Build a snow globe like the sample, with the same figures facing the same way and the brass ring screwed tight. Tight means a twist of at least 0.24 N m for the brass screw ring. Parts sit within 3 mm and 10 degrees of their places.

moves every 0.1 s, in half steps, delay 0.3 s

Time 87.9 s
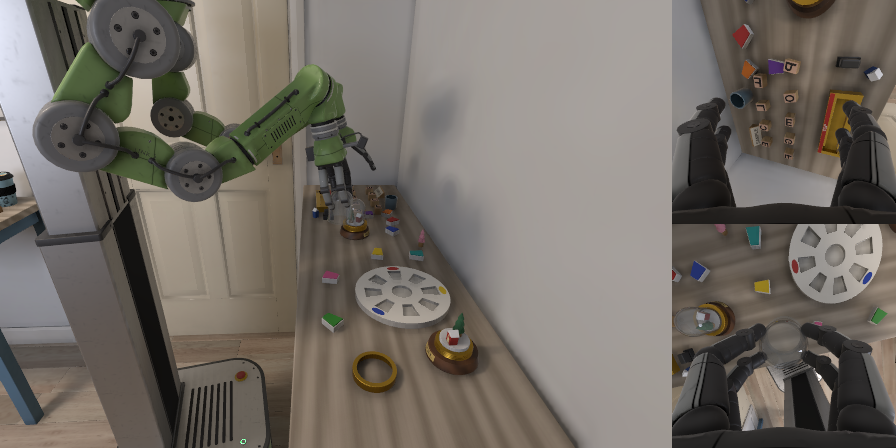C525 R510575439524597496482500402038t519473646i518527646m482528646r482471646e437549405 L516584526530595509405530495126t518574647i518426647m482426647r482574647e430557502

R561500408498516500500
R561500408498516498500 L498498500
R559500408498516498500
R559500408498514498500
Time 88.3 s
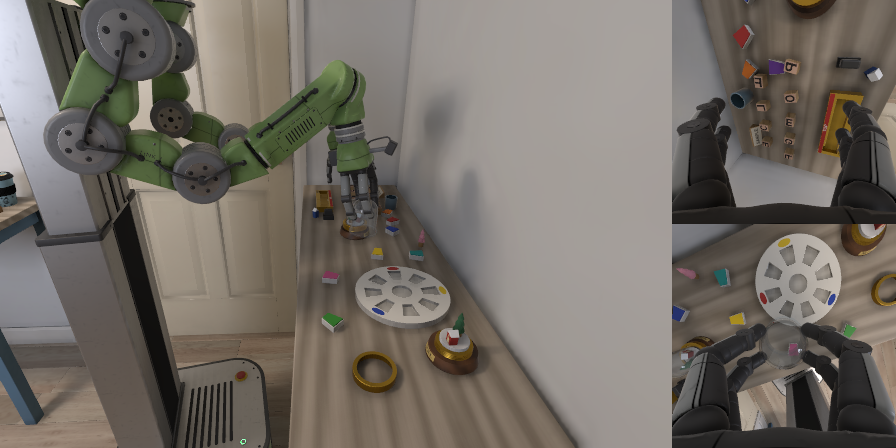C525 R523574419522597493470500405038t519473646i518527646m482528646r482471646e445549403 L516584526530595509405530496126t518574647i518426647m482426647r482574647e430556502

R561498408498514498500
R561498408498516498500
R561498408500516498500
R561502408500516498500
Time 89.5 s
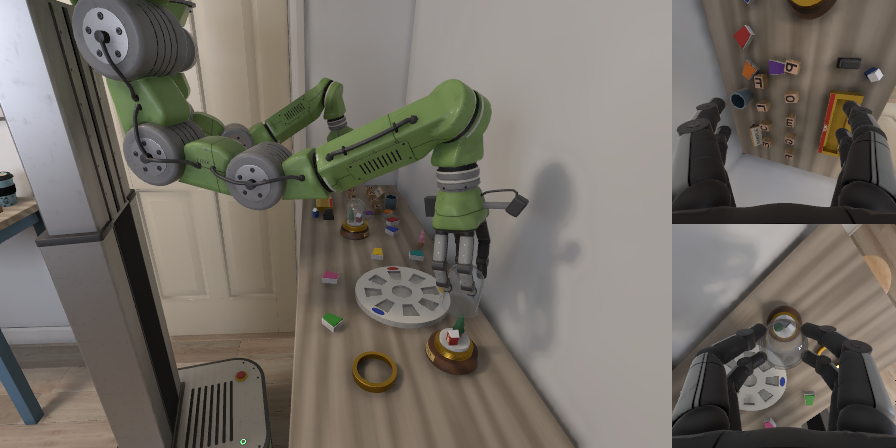C525 R557582366519597486440500420038t519473646i518527646m482528646r482471646e473547389 L516584526529595509405530496126t518574647i518426647m482426647r482574647e429556502

R498498502
hold
hold
hold
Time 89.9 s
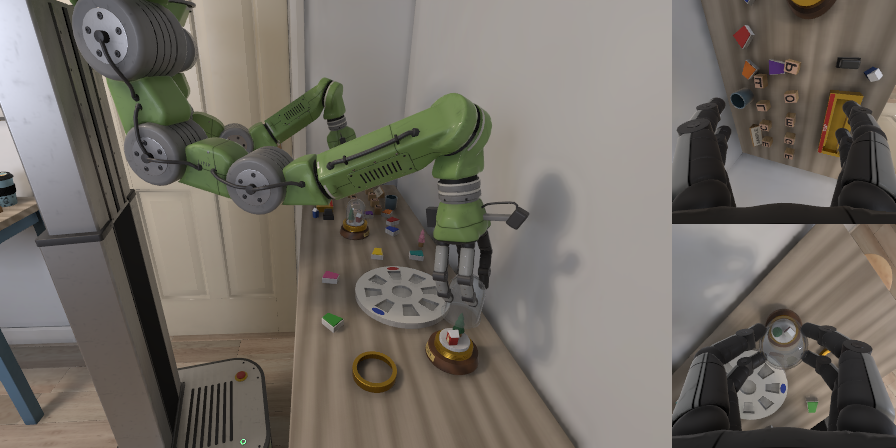C525 R557584366519597485440500420038t519473646i518527646m482528646r482471646e473548389 L516583526530595509405530496126t518574647i518426647m482426647r482574647e429556502

Ri501486496m501486496r501515496
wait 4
R496498501
hold
hold
hold
R497508504i501486496m501486496r501515496
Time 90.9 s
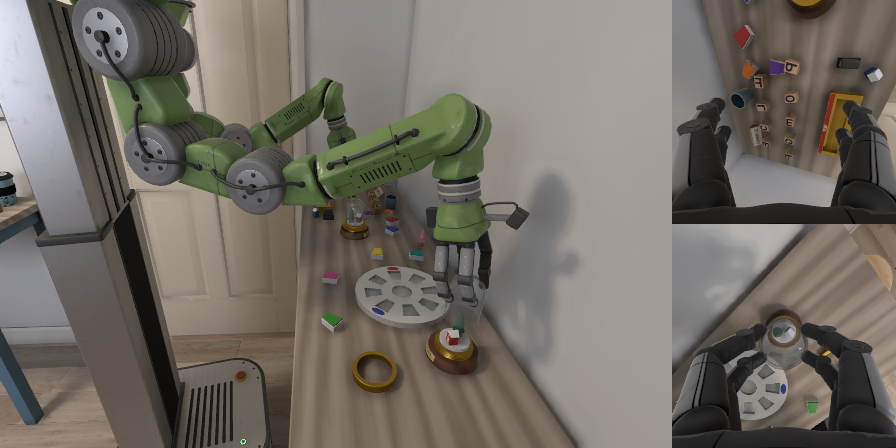C525 R557584366519597485440500420038t519473646i518527646m482528646r482471646e473548389 L516584526529595509405530496126t518574647i518426647m482426647r482574647e429556502

R497518504i501486496m501486496r501515496
R497528504i501486496m501486496r501515496
R498532502i501486496m501486496r501515496
R496534499i501486496m501486496r501515496
R496532499i501486496m501486496r501515496
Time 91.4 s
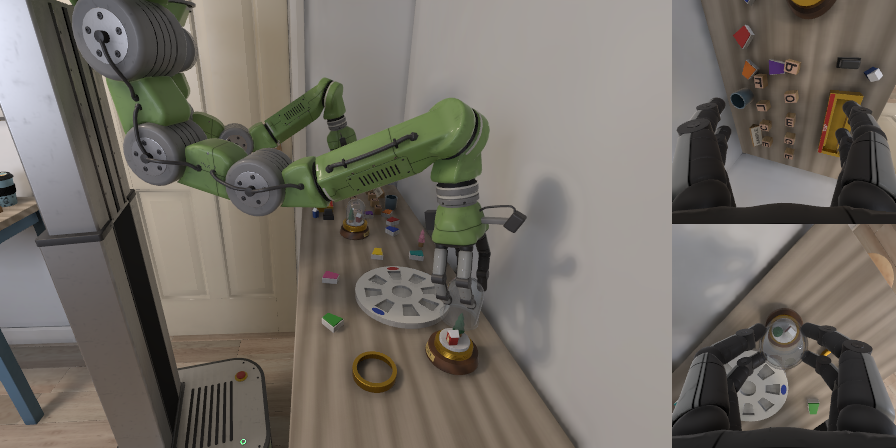C525 R557587366519597485440500420038t519473646i518527646m482528646r482471646e472549389 L516583526529595509405530496126t518574647i518426647m482426647r482574647e429556502

R498526502i501486496m501486496r501515496
R498518502i501486497m501486497r501515496
R498512502i502486497m501486497r501515496
R498510500i502486497m502486497r502515496
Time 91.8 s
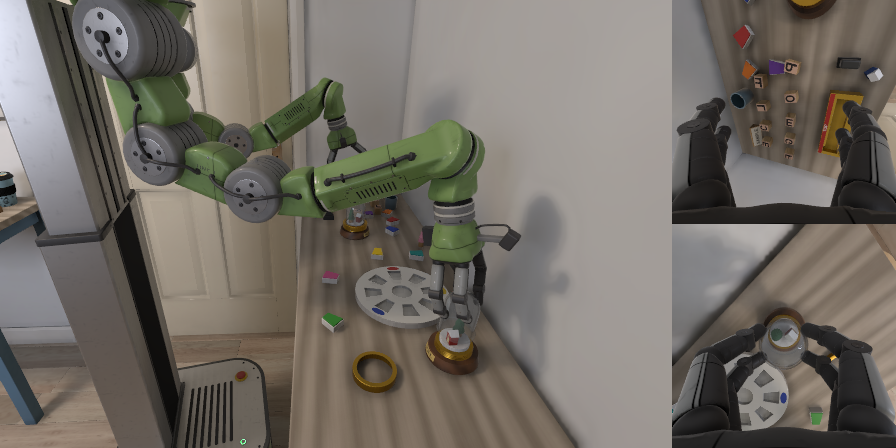C525 R557594366519597485440500420038t519473646i518527646m482528646r482471646e471552389 L516583526529595509405530496126t518574647i518426647m482426647r482574647e429556502

R498508500i502486496m502486496r502515496
R498506500i502486496m502486496r502515496
Ri502486496m502486496r502515496
R496500501i502486496m502486496r502515496
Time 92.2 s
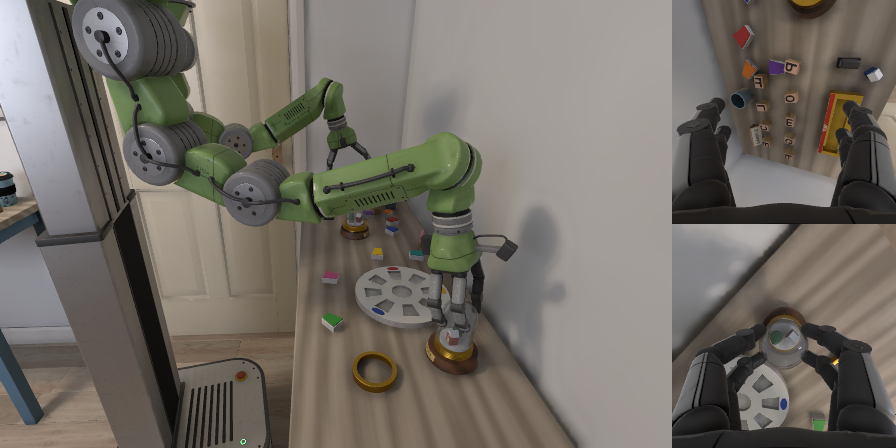C525 R557598366519597485440500420038t519473646i518527647m482528646r482471646e471554389 L516583526529595509405530496126t518574647i518426647m482426647r482574647e429556502

Ri502486496m502486496r502515496
Ri502486496m502486496r502515496
Rt499507498i501490497m501489497r501512497
Rt500502499i500496499m500496499r500504499
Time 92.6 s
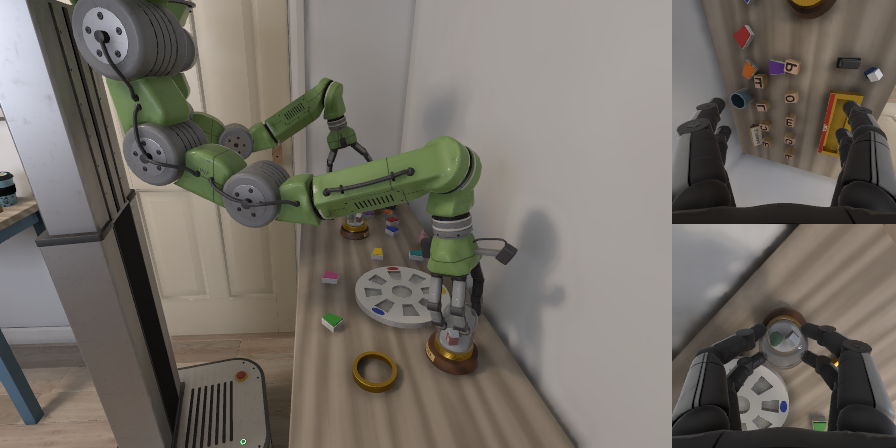C525 R557599366519597485440500420038t519473646i518527647m482528646r482471646e470554389 L516583526529595509405530496126t518574647i518426647m482426647r482574647e429556502

R498496500t500499500i500501500m500501500r500499500
Rt500499500i500501500m500501500r500499500
R498492502t500498500i500502500m500502500r500498500
R498476502t500498500i500502500m500502500r500498500
R498460502t500494500i500507500m500506500r500494500
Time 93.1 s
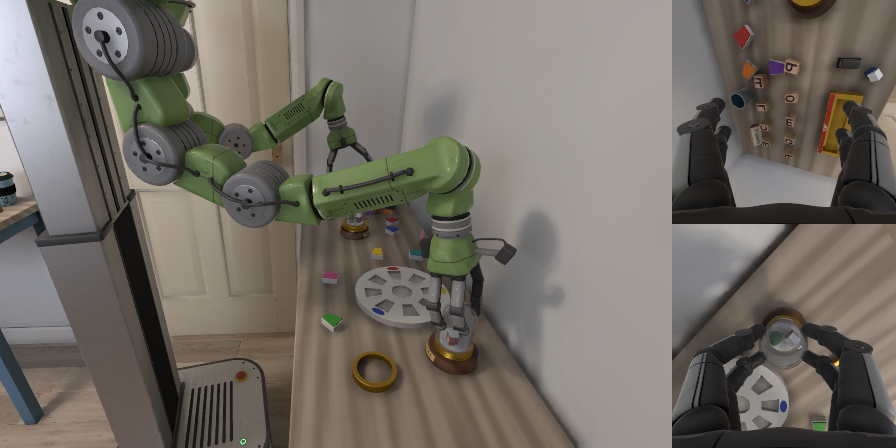C525 R557598366519597485440500420041t519471646i518529647m482530646r482469646e470554389 L516583526529595509405530496126t518574647i518426647m482426647r482574647e429556502

R498446500t500489500i500512500m500511500r500489500
R498438500t499485500i500516500m500515500r500485500
R498432500t499485500i500516500m500515500r500485500
R494438499r500491500
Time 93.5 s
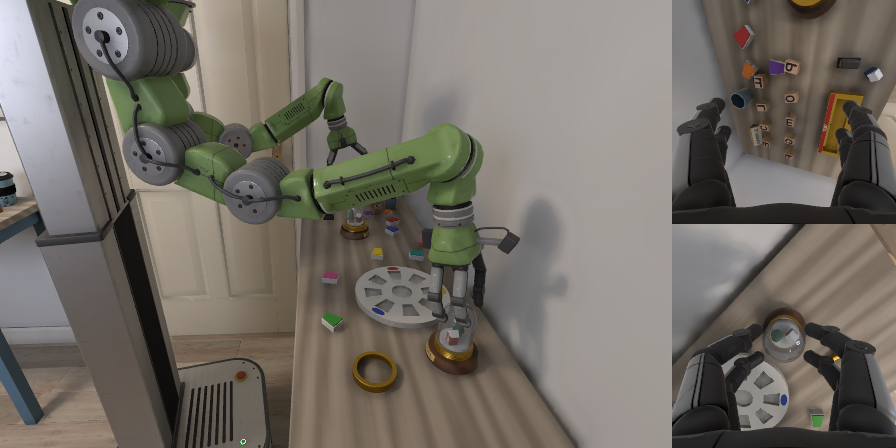C525 R557593366519597485440500420049t519467646i518532647m482533646r482466646e471552389 L516583526529595509405530496126t518574647i518426647m482426647r482574647e429556502

R479452495501496504500
R455472487503490509500
R431504477504486513500
R414534470506482513500
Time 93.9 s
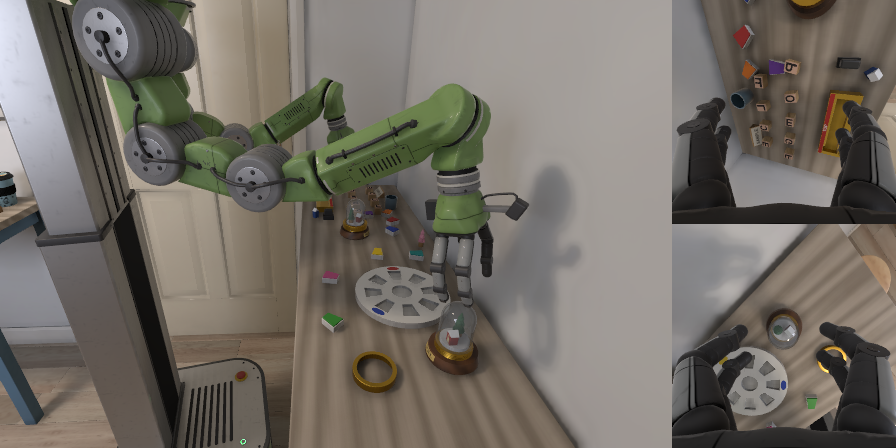C525 R555579366519597486441500420082t518451646i518549647m482549646r482451647e473545389 L516584526529595509405530496126t518574647i518426647m482426647r482574647e429556502

R408550469506482513500
R410556470506482513500
R417568473506482515500
R429578477506482513500
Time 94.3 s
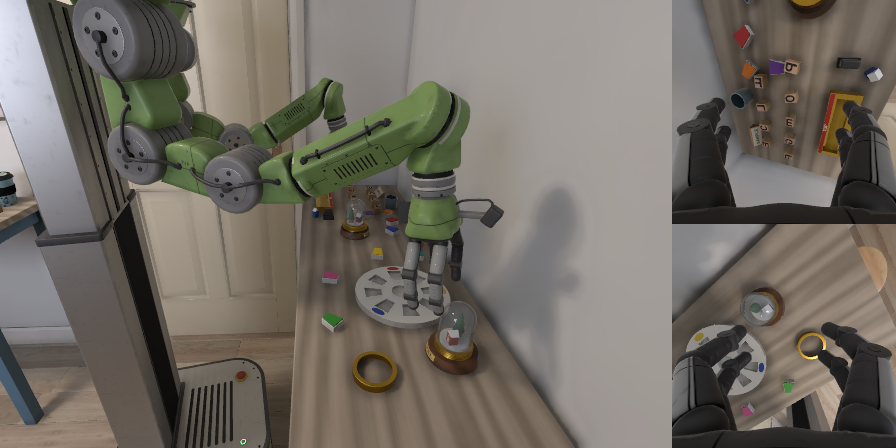C525 R541582361513599491449499414083t518451646i518550647m482550646r482451647e465547387 L516583526529595509405530496126t518574647i518426647m482426647r482574647e429556502

R448584484506482511500
R465584490506484511500
R483568495505488509500
R492546497501492504500
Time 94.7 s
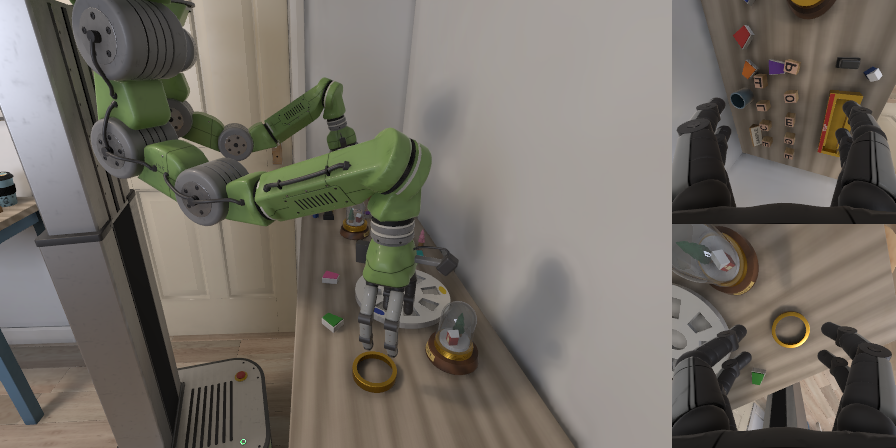C525 R524600356504600498463499407083t518451646i518550647m482550646r482451647e452554387 L516583526529595509405530496126t518574647i518426647m482426647r482574647e430556502

R496522499
R498506502500500500500
hold
hold
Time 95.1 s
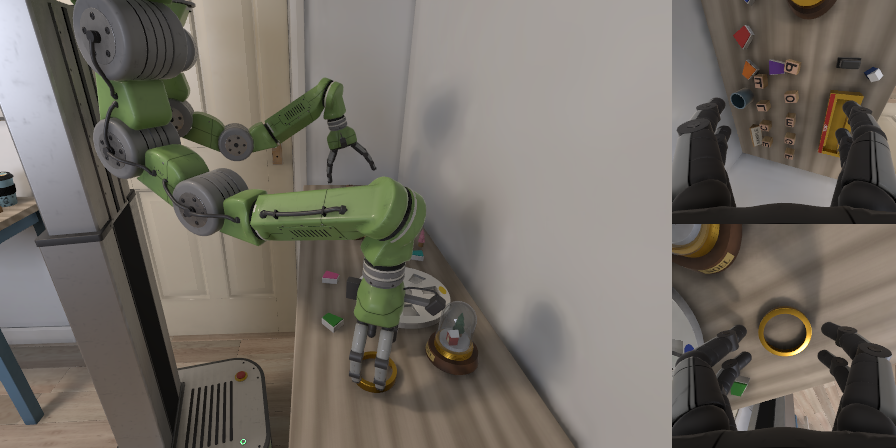C525 R521611355500600500469500405083t518451646i518550647m482550646r482451647e451557386 L516584526529595509405530496126t518574647i518426647m482426647r482574647e430556502

hold
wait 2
R498512498t500504500i500495500m500496500r500504500
R498524498t500506500m500494500r500506500
R498526500t500503500i500499500m500498500r500502500
